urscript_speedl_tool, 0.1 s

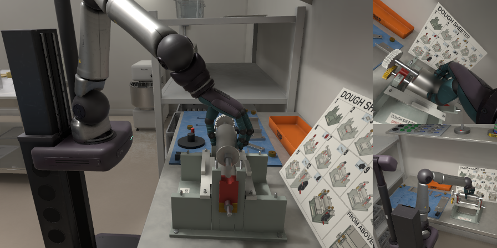R 90 266 609, 0 100 0, 100 0 -9, 43, tips 15 18 124, 21 76 125, 4 77 125, -12 77 121, -27 74 109. Base. Camera 439, -1 34 94, 100 2 0

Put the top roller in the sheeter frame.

speedl(in_tool([-0.007, 0.000, 0.010, 0.00, 0.00, 0.00]), a=5)
rq_move(180)
set_thumb([0.000, 0.000, 0.000])
set_index([0.000, 0.000, 0.000])
set_middle([0.000, 0.000, 0.000])
set_ring([0.000, 0.000, 0.000])
set_little([0.003, 0.015, 0.001])
set_base([0.000, 0.000, 0.00])
